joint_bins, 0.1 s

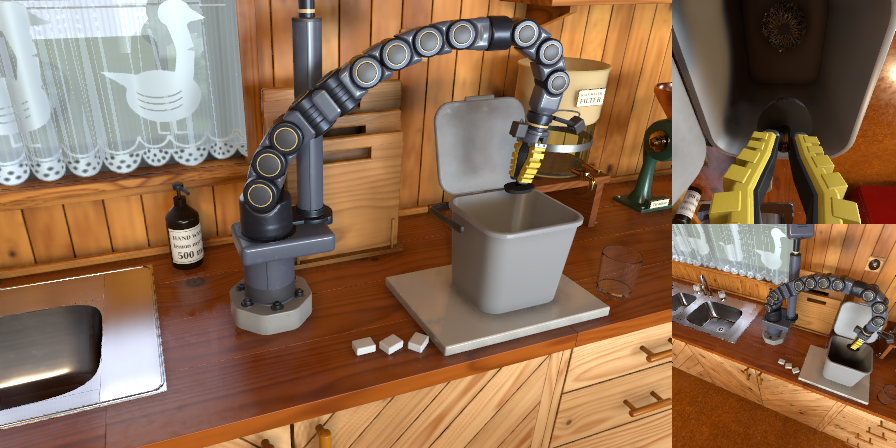R joints -67 17 -5 9 6 34 -9, 127 468 1187, -3 -17 -99, 100 -10 -1, 4. Camera 916 -194 1544, -85 31 -43, 34 94 0

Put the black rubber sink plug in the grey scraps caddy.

128 130 127 125 127 129 126 0
